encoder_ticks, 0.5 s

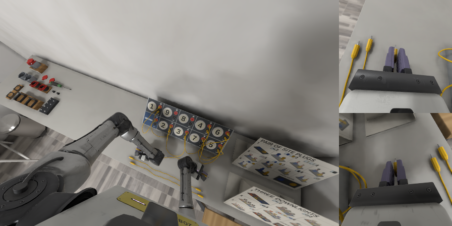R joints -19 -10 -12 81 -68 -96 -56, 196 -231 39, -13 -86 -49, -99 16 -1, 11. L joints 41 16 -130 85 48 -107 19, 192 243 43, 1 87 -50, 100 -1 1, 11. Torso joints 590. Base. Head 20 69. Camera 213 19 913, 34 12 -93, 34 -94 0
1832,1935,1908,2967,1277,953,1416,11,2515,2227,565,3019,2600,827,2259,11,590,0,0,2048,2276,2831

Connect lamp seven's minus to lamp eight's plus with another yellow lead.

1677,1966,1873,3223,1379,1063,1377,0,2625,2257,577,3267,2524,832,2325,0,590,0,0,2048,2278,2831
